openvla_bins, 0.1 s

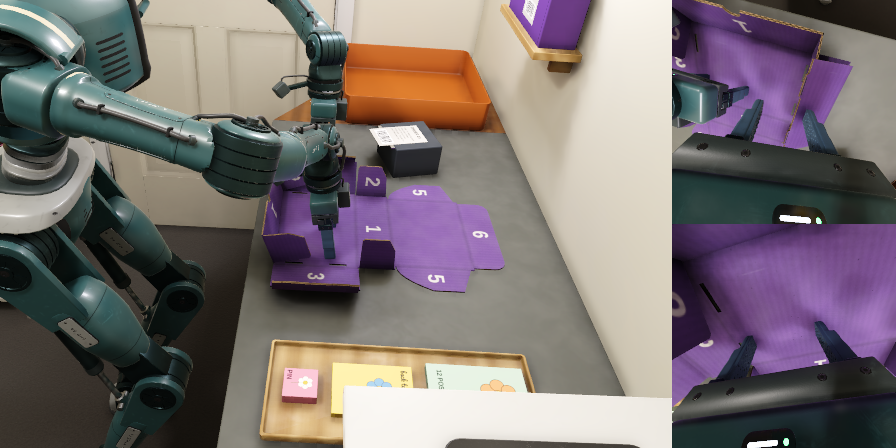R -11 25 1147, 9 79 61, 1 -61 79, 82. L -30 -140 1204, -6 88 47, -2 -47 88, 56. Base. Camera 738, 7 -79 -61

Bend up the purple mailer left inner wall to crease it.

128 128 128 128 128 128 190 128 121 140 130 128 128 130 128 128 128
